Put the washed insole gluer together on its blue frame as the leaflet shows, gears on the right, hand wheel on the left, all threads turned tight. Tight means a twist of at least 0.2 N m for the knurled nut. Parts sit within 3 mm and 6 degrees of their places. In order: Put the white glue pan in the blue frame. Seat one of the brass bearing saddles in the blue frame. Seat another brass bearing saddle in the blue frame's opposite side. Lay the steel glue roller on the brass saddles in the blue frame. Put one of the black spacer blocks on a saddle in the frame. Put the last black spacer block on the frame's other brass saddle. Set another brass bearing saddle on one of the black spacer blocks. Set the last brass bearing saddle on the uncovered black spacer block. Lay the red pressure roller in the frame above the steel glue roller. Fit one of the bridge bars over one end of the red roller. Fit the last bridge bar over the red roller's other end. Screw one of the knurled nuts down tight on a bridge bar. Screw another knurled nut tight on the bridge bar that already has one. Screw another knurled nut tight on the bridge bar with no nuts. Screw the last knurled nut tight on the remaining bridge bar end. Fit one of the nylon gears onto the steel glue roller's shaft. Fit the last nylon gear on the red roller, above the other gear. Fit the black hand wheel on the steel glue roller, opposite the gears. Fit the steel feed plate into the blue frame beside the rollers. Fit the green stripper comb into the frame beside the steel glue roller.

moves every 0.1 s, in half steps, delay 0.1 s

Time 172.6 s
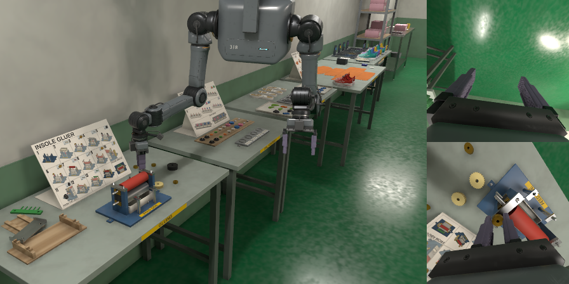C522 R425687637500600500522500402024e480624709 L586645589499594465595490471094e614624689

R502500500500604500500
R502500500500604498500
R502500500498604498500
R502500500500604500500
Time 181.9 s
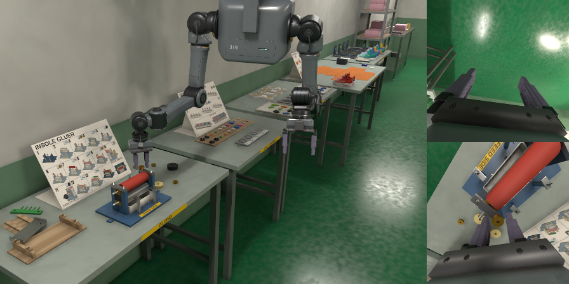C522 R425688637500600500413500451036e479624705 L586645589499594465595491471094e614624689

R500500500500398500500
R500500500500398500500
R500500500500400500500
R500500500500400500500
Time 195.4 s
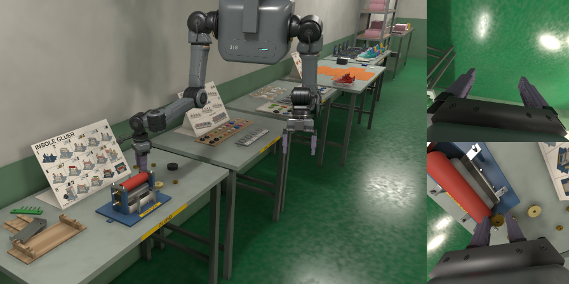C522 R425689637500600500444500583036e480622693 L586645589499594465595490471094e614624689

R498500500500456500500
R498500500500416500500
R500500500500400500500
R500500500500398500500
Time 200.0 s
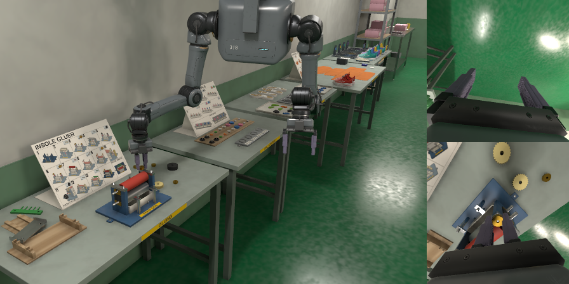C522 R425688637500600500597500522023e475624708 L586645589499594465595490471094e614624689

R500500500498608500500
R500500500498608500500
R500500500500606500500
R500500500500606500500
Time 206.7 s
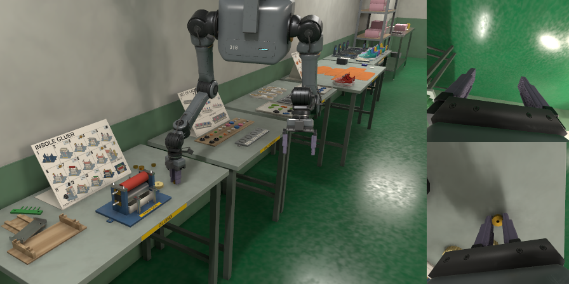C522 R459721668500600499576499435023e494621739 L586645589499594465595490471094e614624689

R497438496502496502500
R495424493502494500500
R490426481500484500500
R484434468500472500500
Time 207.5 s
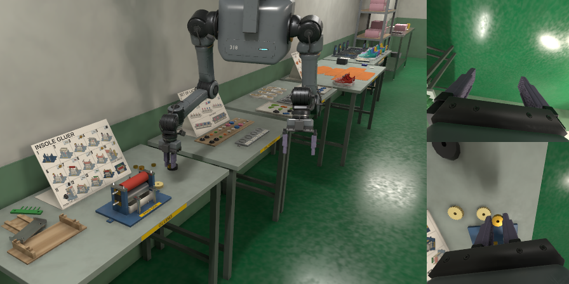C522 R452693655500600500596500471023e492623731 L586645589499594465595490471094e614624689

R457458425500430500500
R457462425500430500500
R458470428500434500500
R461476434500440500500
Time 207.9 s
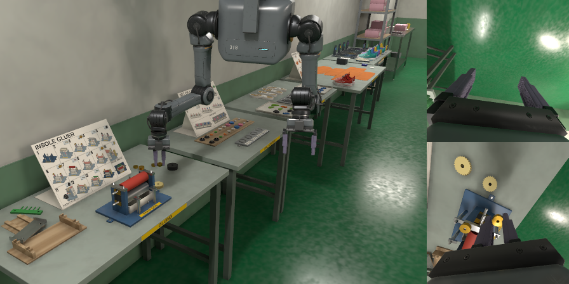C522 R442684638500600500597500524023e485625712 L586645589499594465595490471094e614624689

R473492456500460500500
R488506478500480500500
R497508494500492500500
R498502498
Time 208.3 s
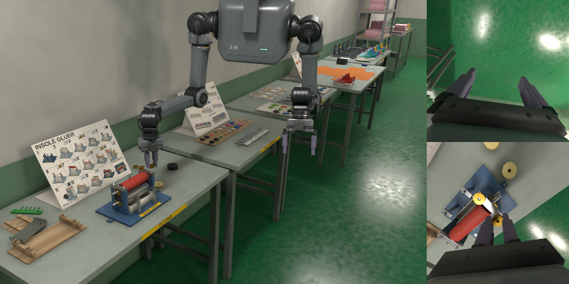C522 R437683630500600500588500548023e480624706 L586645589499594465595490471094e614624689

R500500498
hold
hold
hold
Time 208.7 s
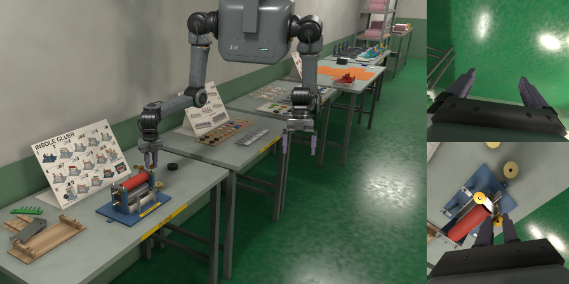C522 R437683630500600500587500549023e480624706 L586645589499594465595490471094e614624689

R500502500
R498506502500498500500
R499510504
R498512502
R500512500
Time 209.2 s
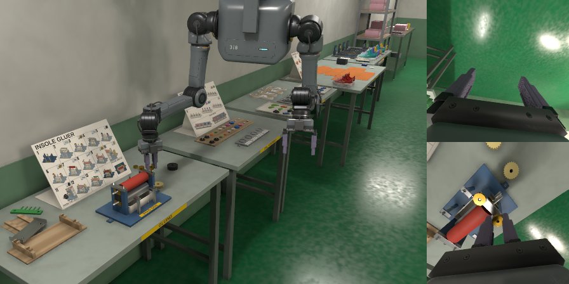C522 R437686630500600500587500549023e479624706 L586645589499594465595490471094e614624689

R500510500
R500510500
R500506500
hold
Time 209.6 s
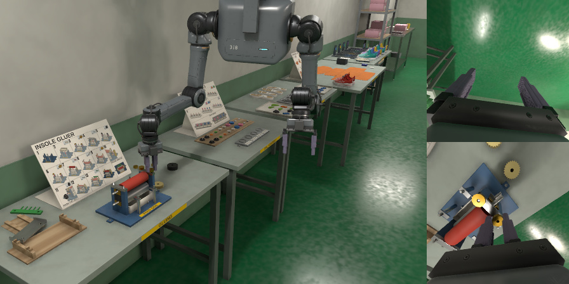C522 R437687630500600500587500549023e478624707 L586645589499594465595491471094e614624689

hold
R500502500500542500500
R500500500500584500500
R500500500498600500500
R500500500498600500500
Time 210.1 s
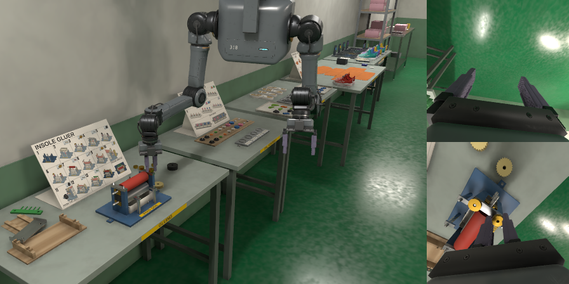C522 R437687630500600500599500511023e479624708 L586645589499594465595490471094e614624689

R500500500500598500500
R500500500500598498500
R500500500500600498500
R500500500500600500500
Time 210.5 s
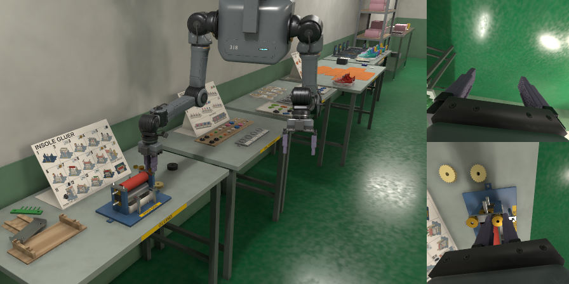C522 R437687630500600500579500439023e481625709 L586645589499594465595490471094e614624689

R500500500500598500500
R500500500500596500500
R500500500500598500500
R500500500498598500500
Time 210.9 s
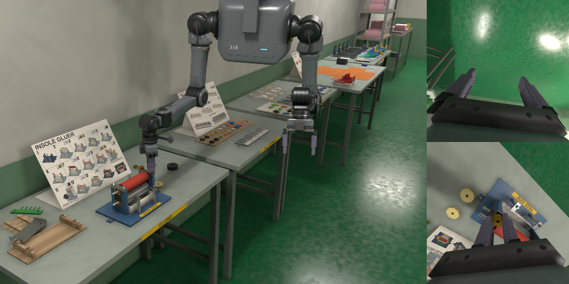C522 R437687630500600500524500403023e481625709 L586645589499594465595490471094e614624689

R500500500500596500500
R500500500500598498500
R500500500498598500500
R500500500500598500500
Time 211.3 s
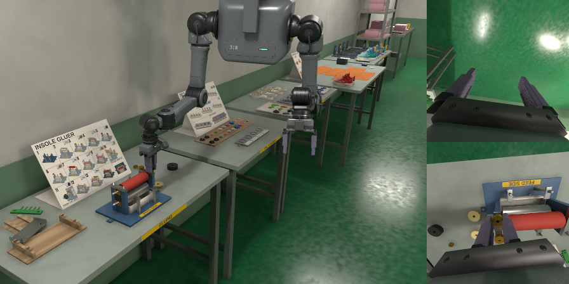C522 R437687630500600500442500418023e481624705 L586645589499594465595490471094e614624689

R500500500500598500500
R500500500500598500500
R500502500500598500500
R500502500498598500500e507496474
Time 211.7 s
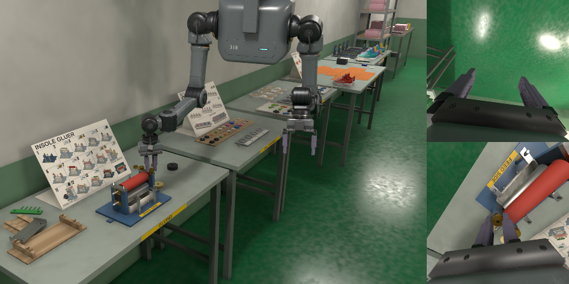C522 R437687630500600500402500481023e481623700 L586645589499594465595490471094e614624689

R500502500498598500500
R500502500500590500513e508494478
R500502500500554500500
R500502500500518500500
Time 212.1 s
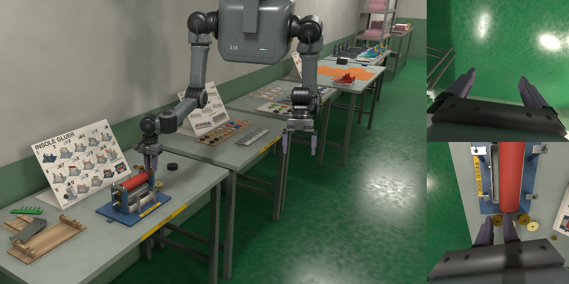C522 R437687630500600500412500548023e482622695 L586644589499594465595490471094e614624689

hold
hold
hold
R500498500498492500500
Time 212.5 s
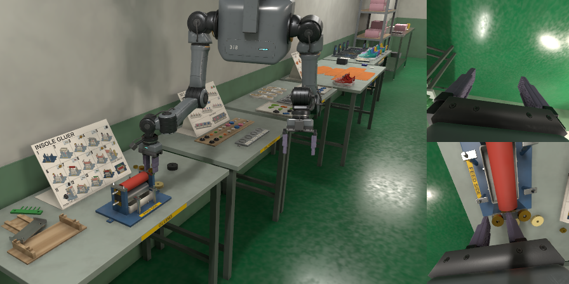C522 R437688630500600500414500551036e482622695 L586645589499594465595490471094e614624689

R500498500500456500500
R500500500500418500500
R498500500500400500500
R500500500500398500500
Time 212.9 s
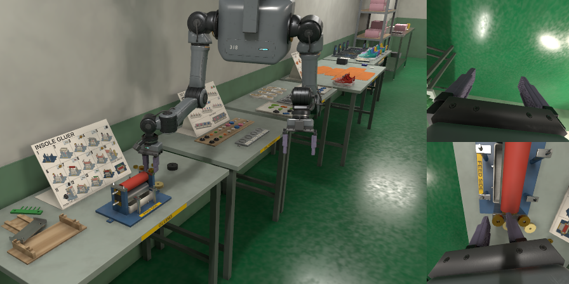C522 R437688630500600500401500511036e481623700 L586645589499594465595491471094e614624689

R500500500500398500500
R500500500500400500500
R500500500498400498500
R500500500500400498500
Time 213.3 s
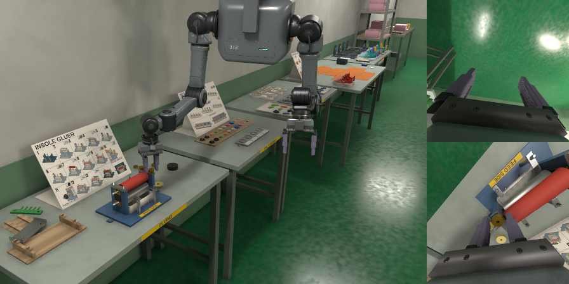C522 R437688630500600500423500437036e481624705 L586645589499594465595491471094e614624689

R500500500500400500500
R500500500498400500500
R500500500500400500500
R500500500500398500500
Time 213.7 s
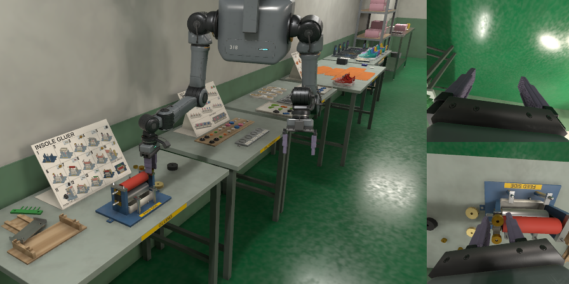C522 R437688630500600500490500401036e481624708 L586645589499594465595491471094e614624689

R500500500500398500500
R502500500500400500500
R500500500500400500500
R498500500500400498500
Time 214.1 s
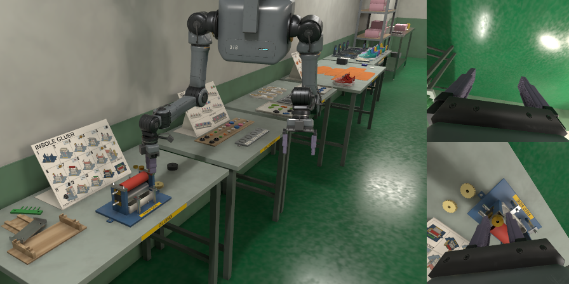C522 R437688630499600500555500417036e481624709 L586645589499594465595490471094e614624689

R500500500500400498500
R502500500500398500500
R500500500500398500500
R498500500500400500500
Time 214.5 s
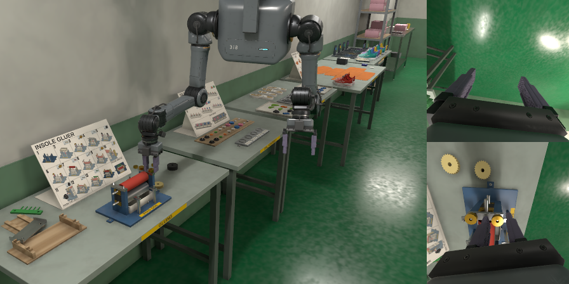C522 R437688630500600500598500480036e480624709 L586645589499594465595490471094e614624689

R500500498500400500500
R500500500500400500500
R500500500500400500500e477496484
R500500500500400500500
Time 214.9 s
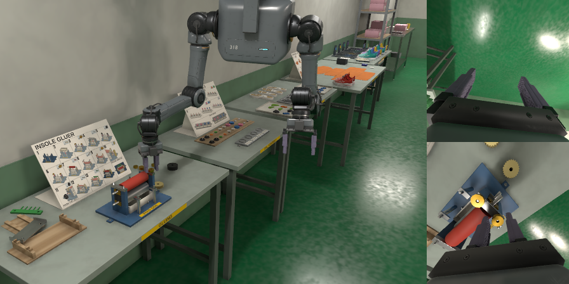C522 R437688630500600500578500563036e475624706 L586645589499594465595490471094e614624689

R498500500500400500500
R500500500500398500500
R500500500500398500500e477494486
R500500500502406500474e494498491
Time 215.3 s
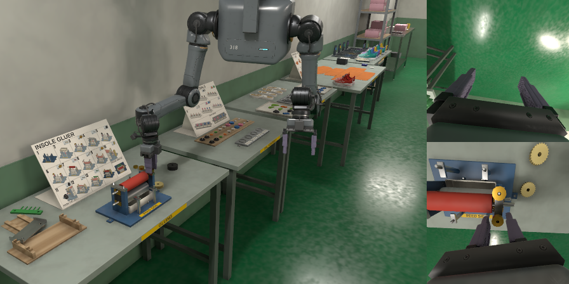C522 R437688630499600499510501600036e469623703 L586645589499594465595490471094e614624689

R500500500502444500500
R502500500500482498500
hold
R500500500
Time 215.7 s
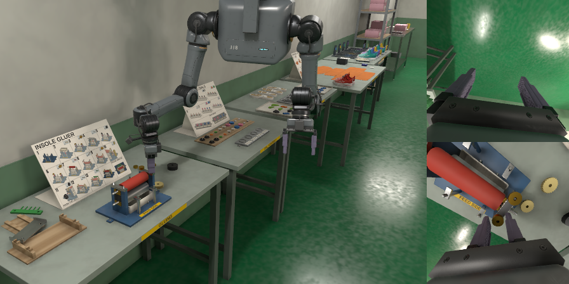C522 R437688630500600500474500597023e469622702 L586645589499594465595490471094e614624689

hold
hold
hold
R500500500500546500500
R500500500500590500500
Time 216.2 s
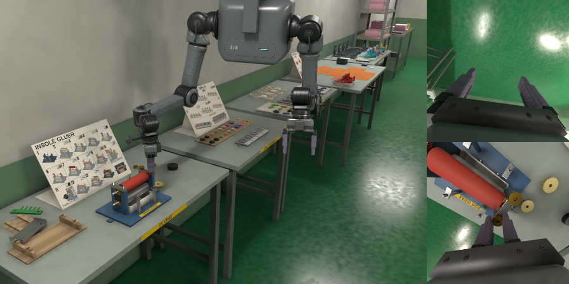C522 R437688630500600500479500598023e471623703 L586645589499594465595490471094e614624689

R500500500500602500500
R500500500500604500500
R500500500500604500500
R500500500500604500500
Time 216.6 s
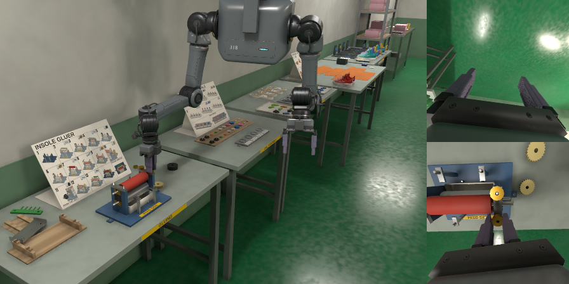C522 R437688630500600500555500584023e476624706 L586645589499594465595490471094e614624689

R500500500500604498500
R500500500500602498500
R500500500500602500500
R500500500500604500500
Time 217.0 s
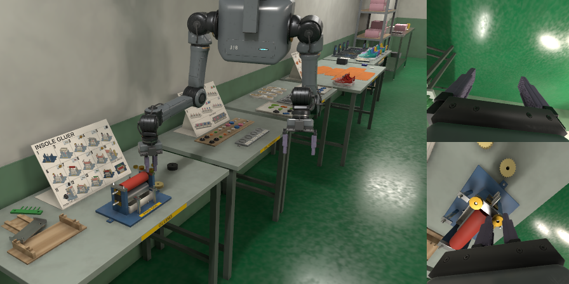C522 R437688630500600500598500519023e479624708 L586645589499594465595490471094e614624689

R500500500500602500500
R500500500500602500500
R500500500500602500500
R500500500500602500500
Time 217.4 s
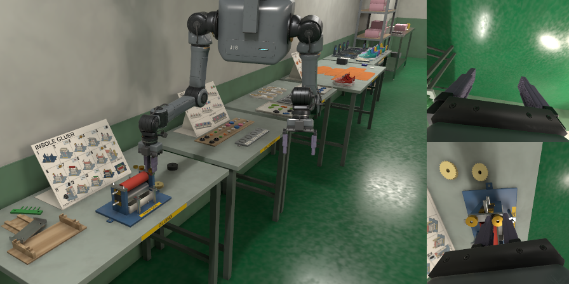C522 R437688630500600500587500451023e481625709 L586645589499594465595490471094e614624689

R500500500500602500500
R500500500500604500500
R500500500498604500500
R500500500498602500500
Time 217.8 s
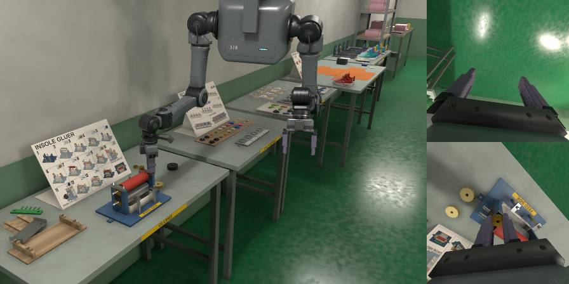C522 R437688630500600500526500403023e481625708 L586645589499594465595490471094e614624689

R500500500500602498500
R500502500500602498500
R500502500500602500500
R500502500500602500500
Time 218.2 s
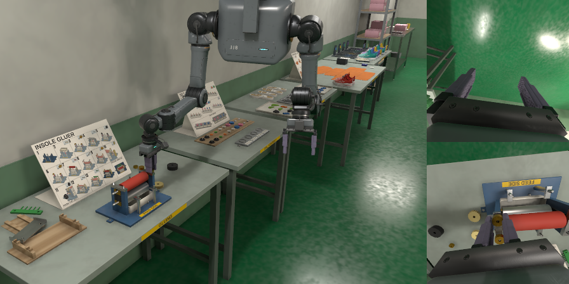C522 R437688630500600500441500419023e481624704 L586645589499594465595490471094e614624689

R500502500500604500500
R500502500500604500500
R500502500498602500500
R500502500498602500500e512494467
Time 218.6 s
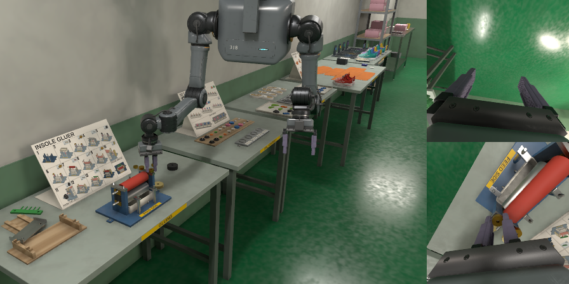C522 R437688630500600500401500486023e481623698 L586645589499594465595490471094e614624689

R500502500500602500500e507496482
R500502500500596500513e503498495
R500502500500558500500
R500502500500518500500
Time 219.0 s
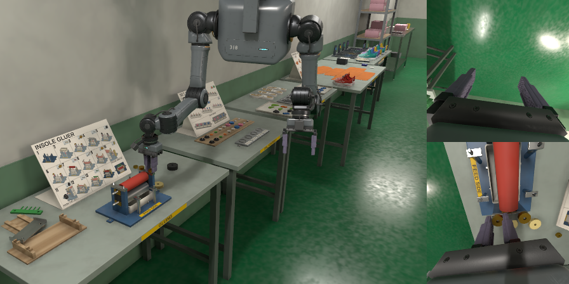C522 R437688630500600500414500551023e482622696 L586645589499594465595490471094e614624689

R500502500500502500500
hold
hold
R500498500500492500500
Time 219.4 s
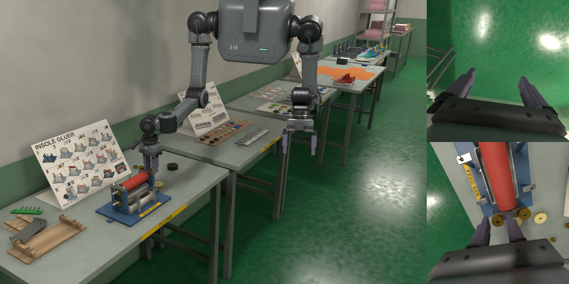C522 R437688630500600500419500559036e482622695 L586645589499594465595490471094e614624689

R500498500500456500500
R498500500500418500500
R498502500500400500500
R500500500500398500500
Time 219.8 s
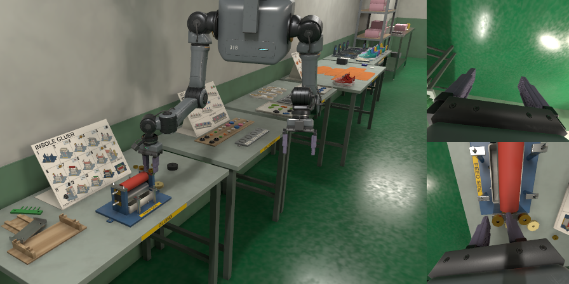C522 R437688630500600500402500519036e481623700 L586645589499594465595491471094e614624689

R500498500498398500500
R500500500498398500500
R502500500500400500500
R500500500500400500500
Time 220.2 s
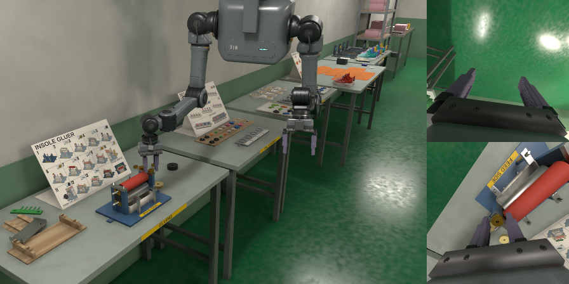C522 R437688630500600500417500444036e481624705 L586645589499594465595491471094e614624689

R500500500500400498500
R502502502500400498500
R500500500500400500500
R500498500500400500500
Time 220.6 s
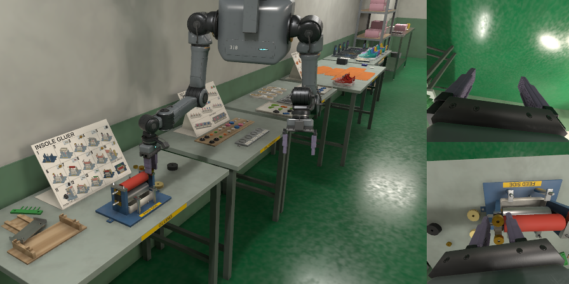C522 R437688630500600500481500402036e481625708 L586645589499594465595491471094e614624689

R500500500500398500500
R500502500500398500500
R500500500500400500500
R500500500500400500500
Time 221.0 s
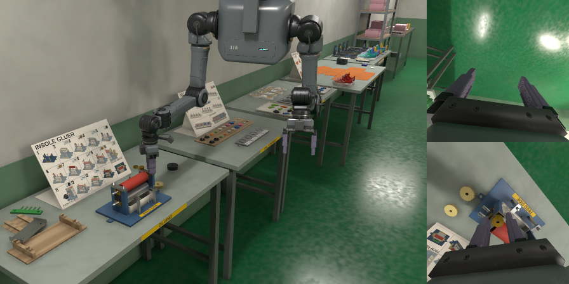C522 R437688630500600500556500417036e481625709 L586645589499594465595490471094e614624689

R500500500500400498500
R498500500500400498500
R500500500500398500500
R500500500500398500500e482496489
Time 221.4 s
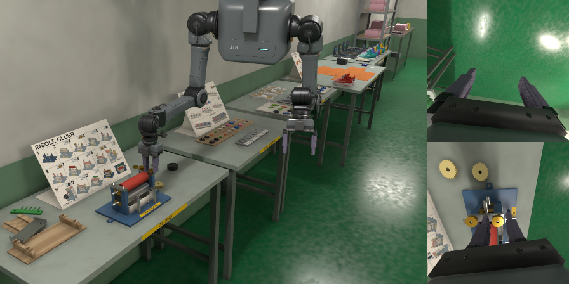C522 R437688630500600500598500481036e479624708 L586645589499594465595490471094e614624689

R500498498500400500500
R498498498500400500500
R500500500500400500500
R500500500500400500500
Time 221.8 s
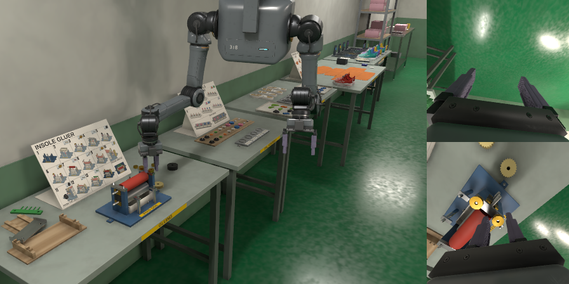C522 R437688630500600500583500556036e475624706 L586645589499594465595490471094e614624689

R500500500500400500500
R500502500502400500500
R500500500502400500500e479496488
R500500500500406498500e497500494
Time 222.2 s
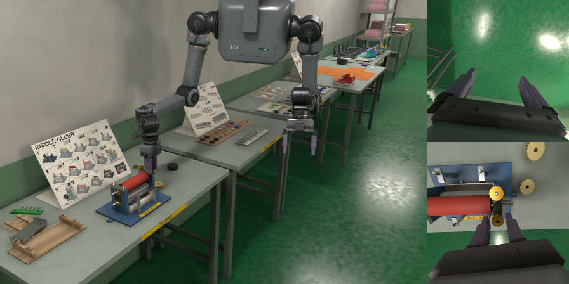C522 R437688630499600500519500598036e469622703 L586645589499594465595490471094e614624689

R502500500500442498500
R500500500
hold
R500500500500500500474
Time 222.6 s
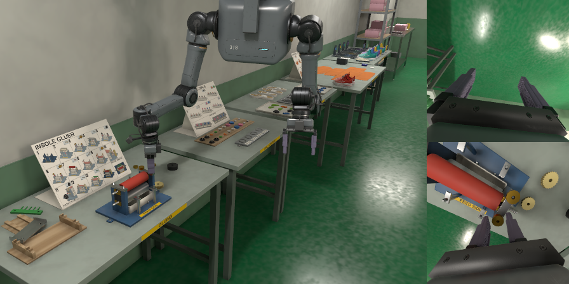C522 R437688630500600500483500599036e468622703 L586645589499594465595490471094e614624689

R500500500
hold
hold
hold
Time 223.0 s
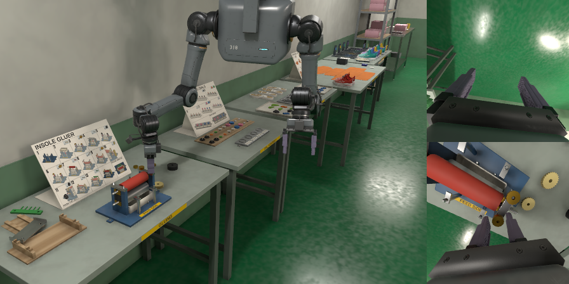C522 R437688630500600500483500599029e468622703 L586645589499594465595490471094e614624689

hold
hold
hold
R500500500500544500500
R500500500500590500500
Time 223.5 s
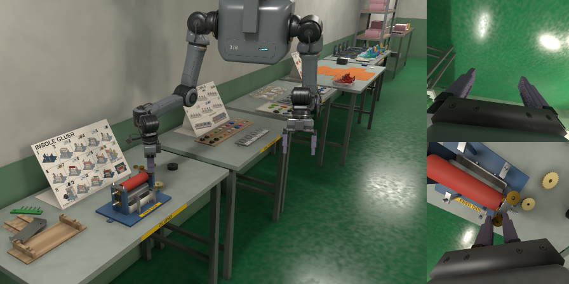C522 R437688630500600500488500599023e470623703 L586645589499594465595491471094e614624689

R500500500500604500500
R500500500500604500500
R500500500500604498500
R500500500500604498500
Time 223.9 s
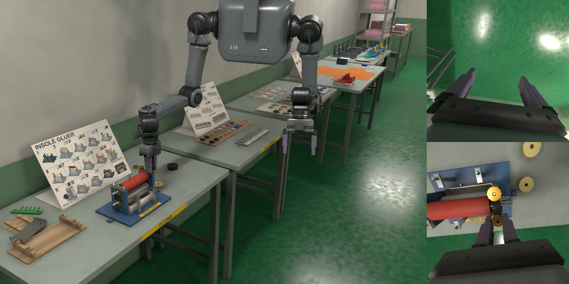C522 R437688630500600500562500579023e476624706 L586645589499594465595490471094e614624689

R500500500500604500500
R500500500500604500500
R500500500500602500500
R500500500500602500500
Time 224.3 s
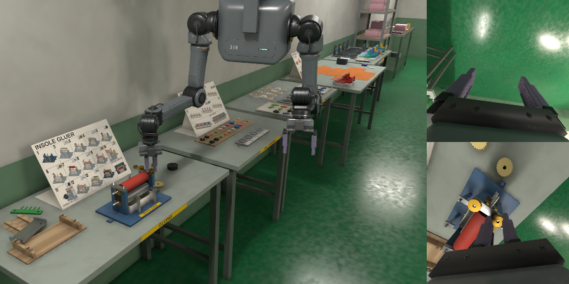C522 R437688630500600500600500510023e479624709 L586645589499594465595490471094e614624689

R500500500500602500500
R500500500500602500500
R500500500500602500500
R500500500498602500500
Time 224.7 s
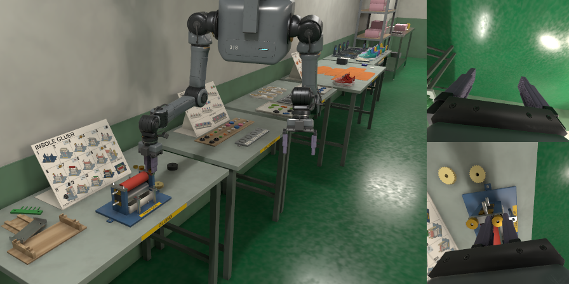C522 R437688630500600500577500436023e481625709 L586645589499594465595490471094e614624689

R500500500498602500500
R500500500500604500500
R500500500500604498500
R500500500500602498500
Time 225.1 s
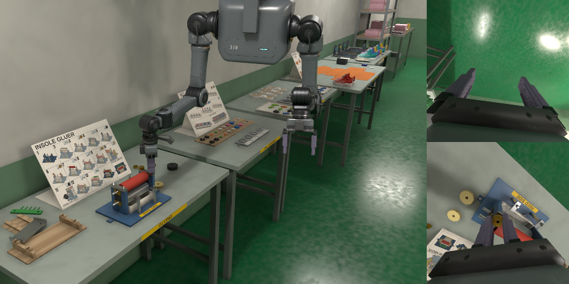C522 R437688630500600500507500400023e481624708 L586645589499594465595490471094e614624689

R500500500500602500500
R500500500500602500500
R500500500500602500500
R500500500500602500500
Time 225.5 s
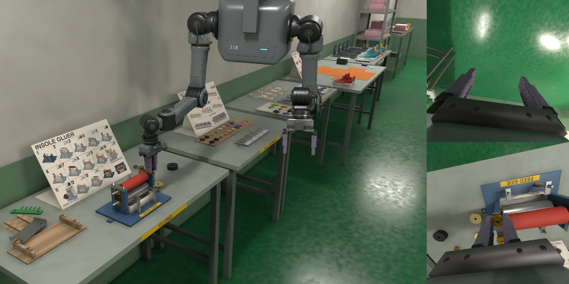C522 R437688630500600500434500425023e481624704 L586645589499594465595490471094e614624689

R500500500500602500500
R500500500500604500500
R500500500498604500500
R500500500498602500500e511494470
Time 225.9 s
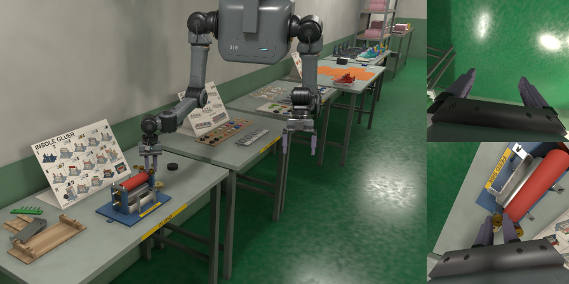C522 R437688630500600500400500495023e482623697 L586645589499594465595490471094e614624689

R500500500500602500500e505496485
R500500500500596500513e503498495
R500500500500558500500
R500500500500518500500
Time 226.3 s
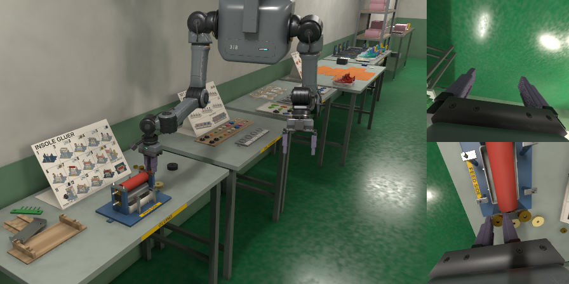C522 R437688630500600500422500563023e483622695 L586645589499594465595490471094e614624689

hold
R500500500500492500500
R500500500500456500500
R500500500500418500500
